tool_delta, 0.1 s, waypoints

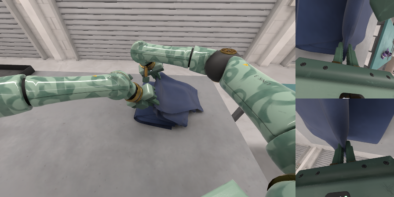R 55 375 525, 40 85 35, -91 41 5, 8. L 32 378 338, 60 74 30, 79 -62 -5, 11. Base. Head -20 46. Camera 1283, 0 72 70, 100 0 0

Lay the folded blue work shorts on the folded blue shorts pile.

R497548503504499498497 L508454494501500500497 B500500500 E502501
